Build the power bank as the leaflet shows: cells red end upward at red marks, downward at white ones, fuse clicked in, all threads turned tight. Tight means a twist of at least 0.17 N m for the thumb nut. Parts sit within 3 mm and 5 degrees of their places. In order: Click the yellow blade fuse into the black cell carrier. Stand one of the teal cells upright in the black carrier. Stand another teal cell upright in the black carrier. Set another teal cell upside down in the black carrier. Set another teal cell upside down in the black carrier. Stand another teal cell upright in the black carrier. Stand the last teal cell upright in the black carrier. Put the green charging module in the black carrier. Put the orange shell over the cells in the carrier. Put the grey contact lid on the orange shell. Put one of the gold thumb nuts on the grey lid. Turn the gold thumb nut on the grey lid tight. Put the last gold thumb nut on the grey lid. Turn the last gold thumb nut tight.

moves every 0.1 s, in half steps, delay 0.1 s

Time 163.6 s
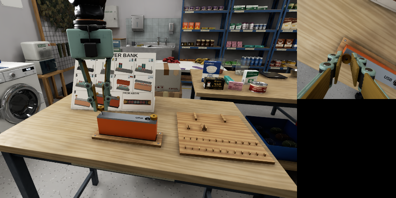C523 R458558374500600500597500526022e526410301

R500500500500422500500
R500500500500422500500
R500500500500420500500
R500500500500420500500
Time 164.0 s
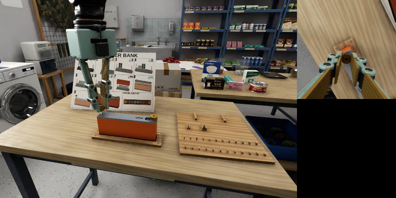C523 R458558374500600500564500577022e526410301

R500500500502422499500
R500500500502422499500
R500500500500422500500
R500500500500422500500
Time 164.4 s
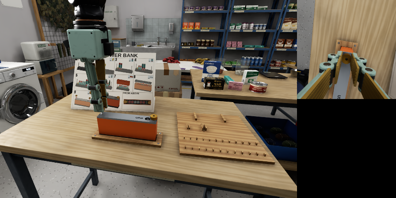C523 R458558374500600500508500600022e526410301

R500500500500422500500
R500498500500422500500
R500500500500420500500
R500500500500420500500
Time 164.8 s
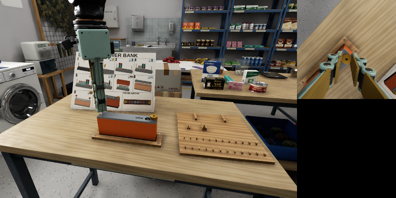C523 R458558374500600500449500586022e526410301

R500500500500422500500
R502500499500422500500
R500500500500422500500
R500498500500422500500
